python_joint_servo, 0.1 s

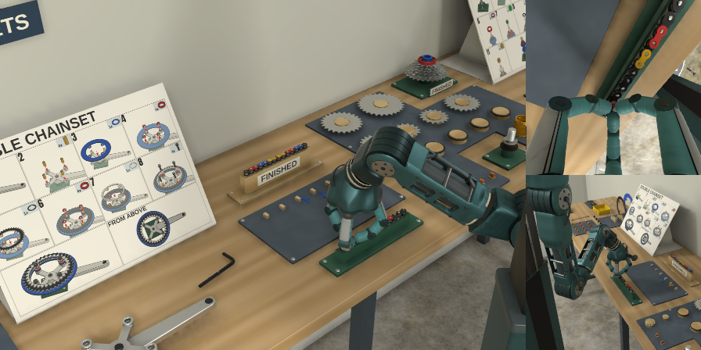R joints -83 -2 124 -24 -89 -147, 163 310 35, 0 0 -100, -72 -69 0, 8, tips 0 -12 136, 11 6 136, -10 6 136. Torso joints 732. Base. Camera -808 363 843, 82 9 -56, 9 -100 -3
arm.servo_j([-1.447, -0.039, 2.166, -0.418, -1.552, -2.572])
arm.gripper.move(0.008)
arm.move_thumb(0.000, -0.012, 0.136)
arm.move_index(0.011, 0.006, 0.136)
arm.move_middle(-0.010, 0.006, 0.136)
torso.move(0.732)
base.move(0.000, 0.000, 0.000)

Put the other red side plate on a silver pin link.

arm.servo_j([-1.449, -0.042, 2.158, -0.420, -1.543, -2.566])
arm.gripper.move(0.006)
arm.move_thumb(0.000, -0.011, 0.135)
arm.move_index(0.011, 0.005, 0.135)
arm.move_middle(-0.010, 0.005, 0.135)
